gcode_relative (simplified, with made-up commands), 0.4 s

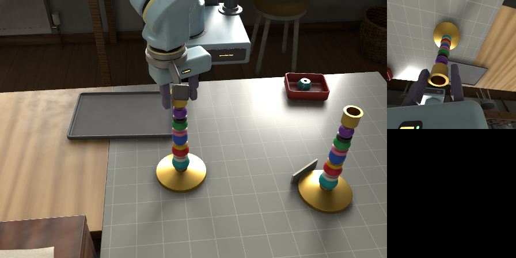R 722 -77 211, 0 0 -100, 39 -92 0, 44. Camera 1293 -91 656, -74 8 -67, 10 100 0

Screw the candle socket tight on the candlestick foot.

G91 G1 X9.0 Y11.9 Z0.7 A-0.1 B-0.3 C48.2 S44.2
